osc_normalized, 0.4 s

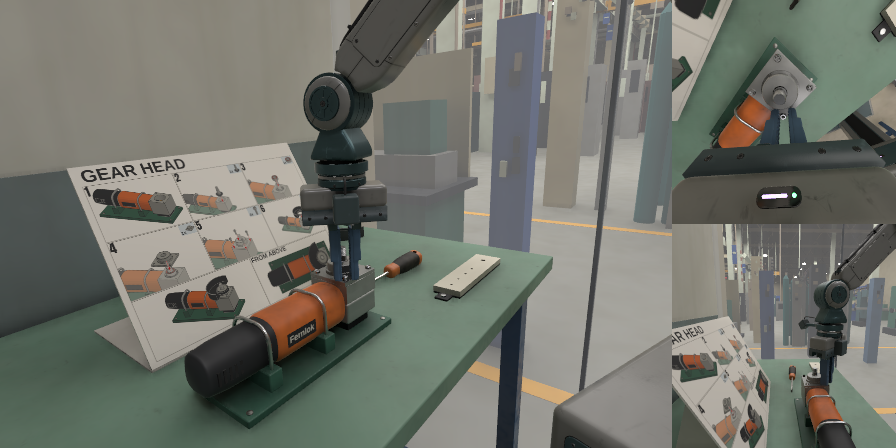R 453 256 105, 1 1 -100, -42 -91 -1, 12. Base. Camera -10 522 313, 85 -47 -25, -49 -87 -6

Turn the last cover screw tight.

[-0.073, 0.041, 0.002, -0.002, -0.001, -0.008, 0.79, -0.002, 0.000, -0.014]
